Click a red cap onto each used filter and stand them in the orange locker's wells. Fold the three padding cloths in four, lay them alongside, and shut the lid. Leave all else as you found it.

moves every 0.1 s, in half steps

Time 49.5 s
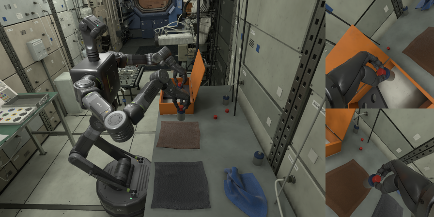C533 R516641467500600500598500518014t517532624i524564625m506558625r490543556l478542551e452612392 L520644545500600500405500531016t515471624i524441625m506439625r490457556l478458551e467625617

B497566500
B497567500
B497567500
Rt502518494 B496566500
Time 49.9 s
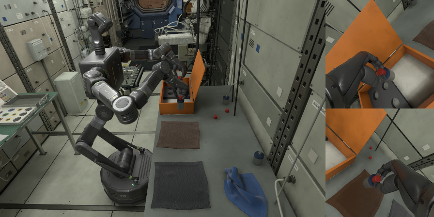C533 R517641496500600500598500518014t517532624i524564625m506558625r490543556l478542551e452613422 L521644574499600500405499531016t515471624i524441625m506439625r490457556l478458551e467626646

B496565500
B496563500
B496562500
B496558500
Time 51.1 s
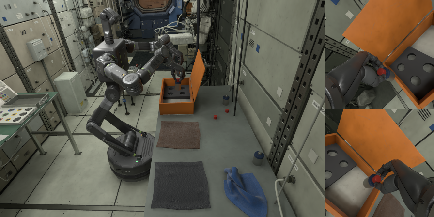C533 R517641554500600500598500518014t516532624i524564625m506558625r490543556l478542551e453613482 L521644632499600500405499531015t517470624i524440625m506440625r490457556l478458551e468626706

hold
hold
hold
hold
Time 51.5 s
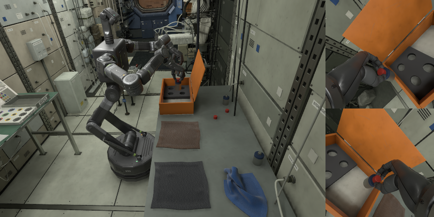C533 R517641553500600500598500518014t516532624i524564625m506558625r490543556l478542551e453613483 L521644632499600500405499531015t517470624i524440625m506440625r490457556l478458551e468626707

hold
Rt502517494m501499499
Lt499481494
hold
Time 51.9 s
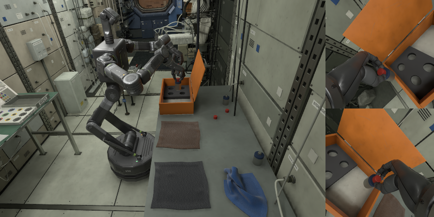C533 R517641554500600500598500518014t516532624i524564625m507558625r490543556l478542551e453613483 L521644632499600500405499531016t516471624i524440625m506440625r490457556l478458551e468626707

hold
hold
L502504492
L507506482
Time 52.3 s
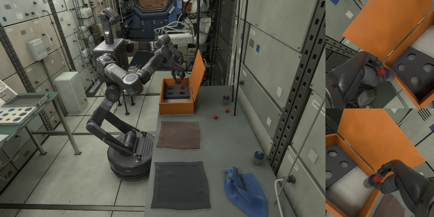C533 R517641554500600500598500518014t516532624i524564625m507558625r490543556l478542551e453612483 L521644631499600500405499531016t516471624i524441625m506440625r490457556l478458551e468626707

L516510467
L521514457
L525518448500502498500
L525520446
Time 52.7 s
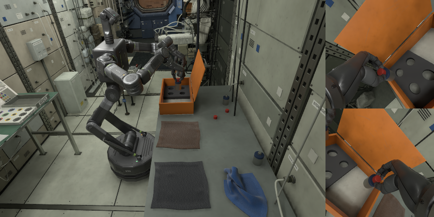C533 R517641553500600500598500518014t516532624i524564625m507558625r490543556l478542551e453613483 L526647623500600500405500532016t516471624i524441625m506440625r490457556l478458551e473627699

L521534455
L514548469t499481493
L505560486
L500564496
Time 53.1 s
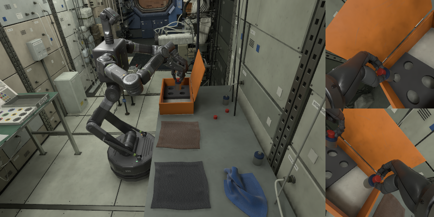C533 R517641553500600500598500518014t516532624i524564625m507558625r490543556l478542551e453612483 L529657617500600500405500532016t515471624i524441625m506440625r490457556l478458551e474631694

L498564502
L498558502
L498546502
L498532500
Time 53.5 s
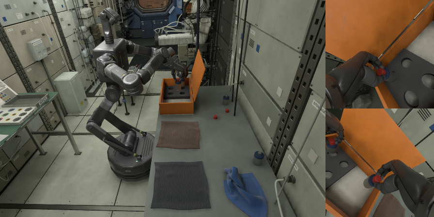C533 R517641553500600500598500518014t516532624i524564625m507558625r490543556l478542551e453612483 L529667617500600500405500532015t515471624i524441625m506440625r490457556l478458551e472637694

L498516500
hold
L498502502
hold
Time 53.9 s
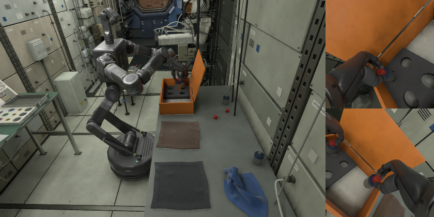C533 R517641553500600500598500518014t516532624i524564625m507558625r490543556l478542551e453612483 L529669617500600500405500532015t515471624i524441625m506440625r490457556l478458551e471638694

L498500502
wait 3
L498498502
hold
hold
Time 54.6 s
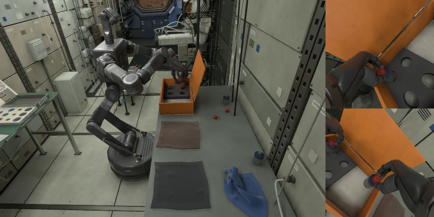C533 R517641553500600500598500518014t516532624i524564625m507558625r490543556l478542551e453612483 L529668617500600500405500532015t515471624i524441625m506440625r490457556l478458551e471638695

hold
L498502500
L500506498
L500510496
L500510496
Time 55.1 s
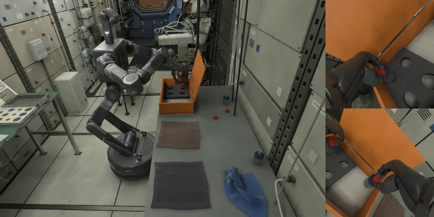C533 R517641553500600500598500518014t516532624i524564625m507558625r490543556l478542551e453612483 L529669617500600500405500532015t515471624i524441625m506440625r490457556l478458551e471638694

L498510498
L498512500e502494502
L496512502e500496504
L498510502
